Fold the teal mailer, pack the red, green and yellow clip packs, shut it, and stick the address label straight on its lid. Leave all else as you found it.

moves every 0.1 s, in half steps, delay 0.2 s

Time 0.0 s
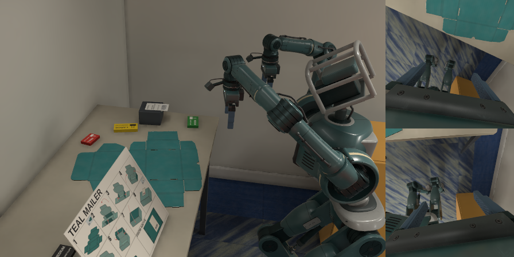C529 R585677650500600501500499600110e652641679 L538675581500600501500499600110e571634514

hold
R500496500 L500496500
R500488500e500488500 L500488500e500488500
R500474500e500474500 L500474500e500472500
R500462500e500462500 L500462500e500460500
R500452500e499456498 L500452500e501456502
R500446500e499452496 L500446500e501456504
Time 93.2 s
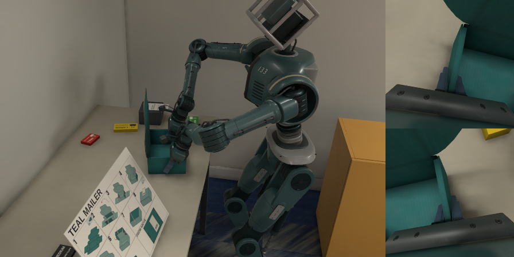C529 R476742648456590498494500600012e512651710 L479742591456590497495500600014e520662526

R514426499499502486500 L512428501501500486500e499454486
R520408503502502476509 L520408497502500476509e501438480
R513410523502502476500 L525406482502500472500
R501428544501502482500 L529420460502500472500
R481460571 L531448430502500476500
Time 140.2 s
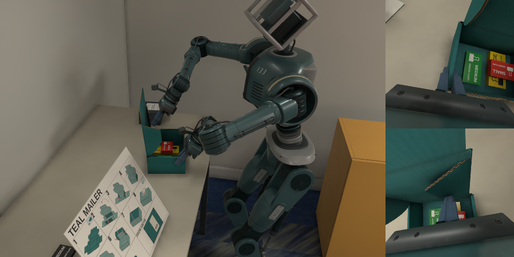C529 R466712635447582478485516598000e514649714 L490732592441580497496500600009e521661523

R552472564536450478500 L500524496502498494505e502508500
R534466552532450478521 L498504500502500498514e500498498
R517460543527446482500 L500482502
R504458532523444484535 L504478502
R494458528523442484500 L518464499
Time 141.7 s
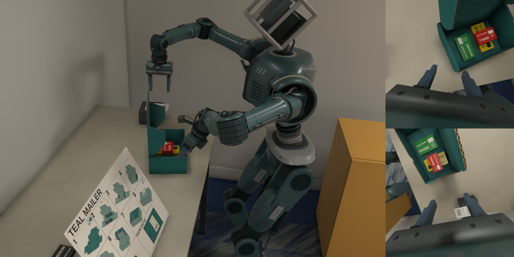C529 R468681657499600500400499507065e518627716 L497718585463590523559503581061e532641505

R487488427500492500500 L470500496500566498500
R499500424500498500489 L470500500500564498500e494516504
R504504418 L469510510500560498500e483538511
R504504414500500502460 L473524520500558498500
R502502436500500502460 L480532529500546500500
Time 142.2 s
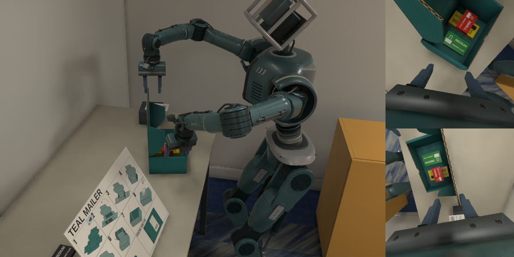C529 R464677639500600500400500496046e510624700 L489718584485591540594500534076e534635504

R500502474500500500463 L488536527500530502500
R500500496 L495538518500516502500
L497538508
L500528500
hold
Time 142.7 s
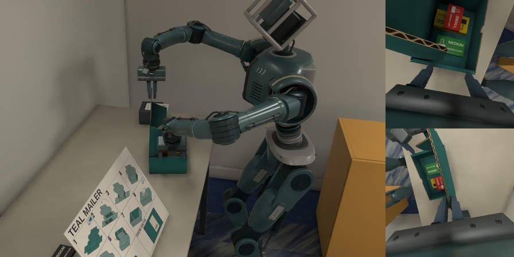C529 R464677629500600500400500496006e507624690 L485726590498590543600500505076e527644511

hold
hold
hold
R502502500498500522500e512482527
R508504501499502546500
R514508501498502558500
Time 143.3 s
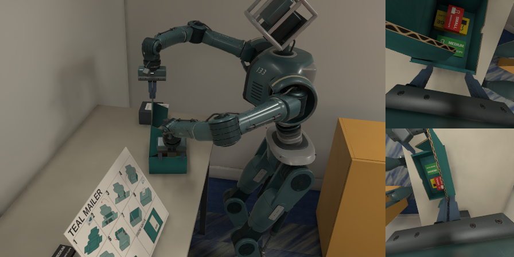C529 R464677629500600500400500495002e507624690 L485726590498590544600500505077e527646510

R512510501500502560500
R512512501500502560500
R512516503502502560500
R512518503502502560500
R510520503502502558500
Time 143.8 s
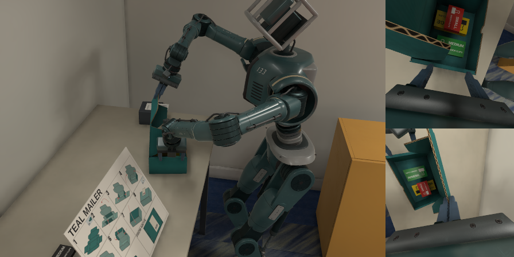C529 R469678629453588497412453496002e512619702 L485726590498590545600500505077e527646510

R508520503502504558500
R506522502502504558500
R502522502500504558500
R500524502500504560500e467548434
R500524502500504560500
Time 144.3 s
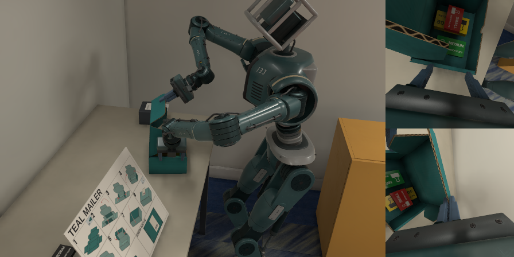C529 R473682629415552495448415498002e510623700 L485726590498590545600500505077e527646510

R498522500500504558500e472572436
R496520500501504550500e483588461
R496518500501504544500
R498518500499504538522e507616521
R498514500500504524500e515608543
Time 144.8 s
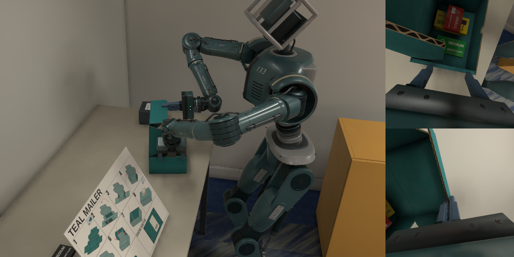C529 R474688629400504494496400500002e503639686 L485726590498590544600500505077e527646510

R497518508e516570533
R496520504502502498500e509532513
R496528502503502492500e507524513
R494534502501500488500e511530517
R492536501501500488500e515536521
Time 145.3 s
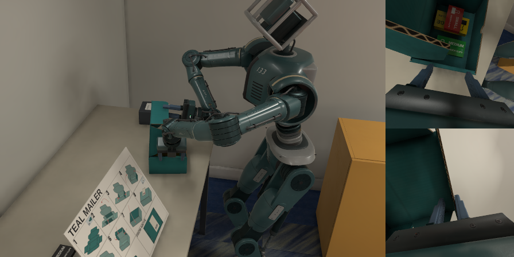C529 R475691629401486496514401501024e505658690 L485726590498589545600500505077e527646510

R490536501501500488500e513530517
R486532501503502488500e511524515
R488524501e509520513
R490516501e509518513
Re506510506
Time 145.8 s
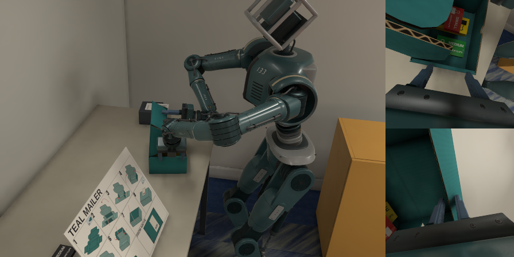C529 R473698629400494496506400501025e508665694 L485726590498590545600500505077e527646510

R494508502500500496500
hold
hold
R513496493502502474513e507506515
R527484484503502450528e505496518
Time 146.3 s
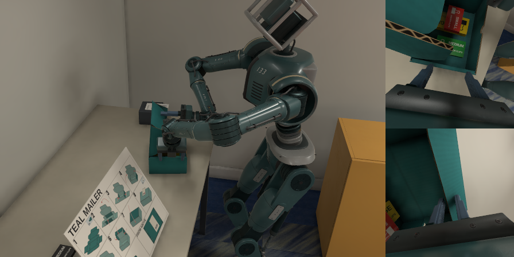C529 R473699629400495495505400501025e509668696 L485726590498590545600500505077e527646510

R538472479502500438500
R536468478502500436528
R529464486503500434500
R523460492503500434527
R516458497503500434500e490454503
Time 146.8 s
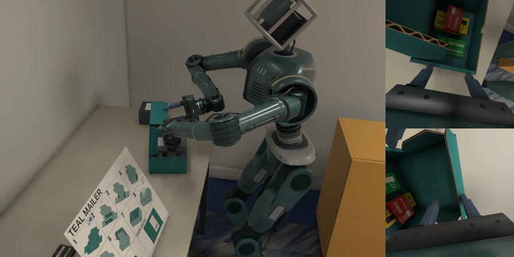C529 R479694625406533497467406499057e509665698 L485726590498590545600500505077e527646510

R514456499503500432522e486426501
R504460500503500430500e489412507
R496464500501500428517e494420500
R486474499501500430500e495448492
R478484496501500432500e493460479 Le496506506
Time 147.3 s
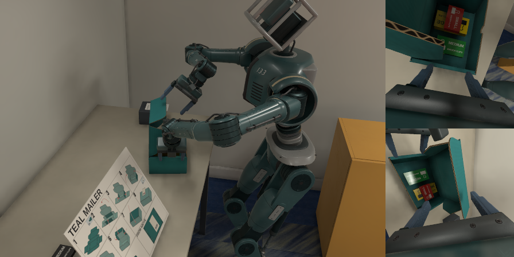C529 R484683625441581498420441496097e507650699 L485726590498590545600500505077e527646510

R454506497500500438500e490480467
R436528498500500448500e489500457
R450556499500500468500
R480566499501500486500
R514552501
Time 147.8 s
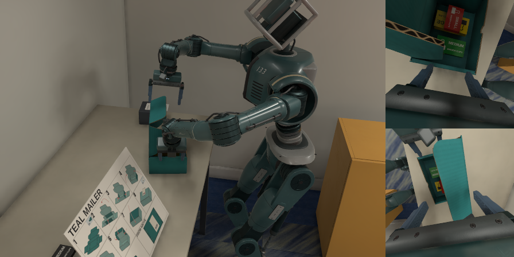C529 R475681624494600499400494496109e505642693 L485726590498590544600500505077e527646511

R540530503
R550522503
R552524504
R548530503
R546536501
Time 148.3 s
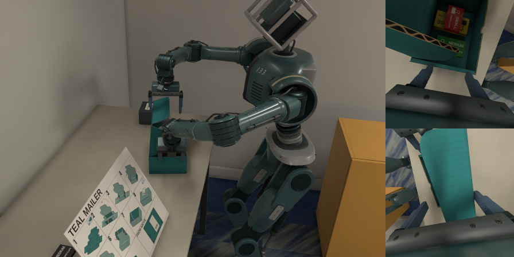C529 R479691624499600500400499496110e505648694 L485726590498590545600500505077e527646510

R542542501500500494500
R538546501501500488500
R532548502501500480500
R528548502502500476500
R516534501501500482500
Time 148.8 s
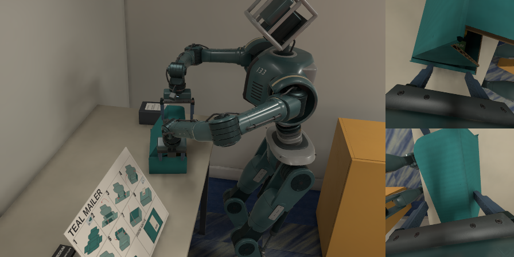C529 R491700625502600500400502496110e507654697 L485726590498590545600500505077e527646510

hold
hold
hold
R492514499500500506488
R486524499499500514477
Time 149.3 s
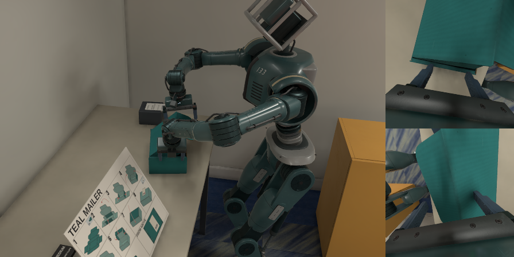C529 R495706625513599501401513496109e507658697 L485726590498590545600500505077e527646510

R482526499498500522500e503498510
R480524499498500526475
R478520500500500528500
R476520500500500526482
R476516500500500526500
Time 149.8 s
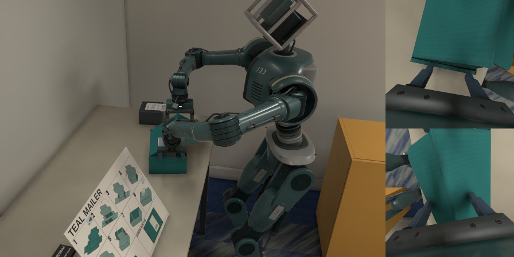C529 R493711625498600500400498496083e508658699 L485726590498590544600500505076e527646510

R478516500498500524490
R480510501499500518491
R484506501499502512500
hold
R494504500
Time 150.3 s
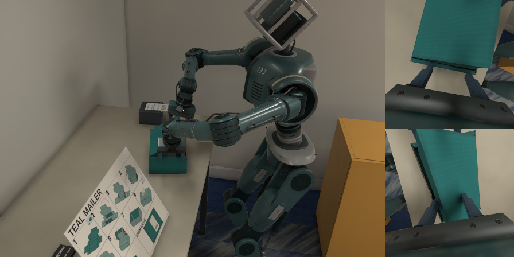C529 R488714624477597499403477496057e508659700 L485726590498590544600500505076e527646510

R498510500502500502500
R504518500502500504500
R506524500500500506500
R506526500500500504527
R510524501501500492500
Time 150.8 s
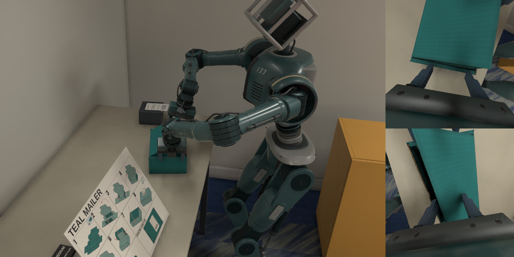C529 R488715625473596499404473496057e508659700 L485726590498590544600500505076e527646510

R514520501501500480500
R516516501500500474500
R518514501500500470500
R516514501502500468500
R516516501502500468500
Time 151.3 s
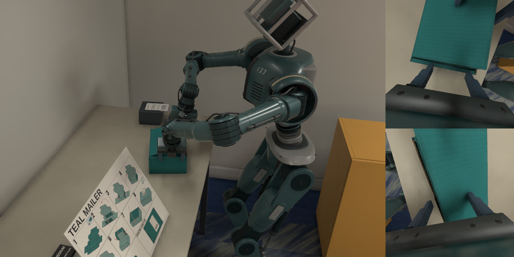C529 R492720625481598499402481496085e509662700 L485726590498590544600500505076e527646510

R512520499500500474500
R508520499500500478500
R502518498501500486500
R500516500
R498514500
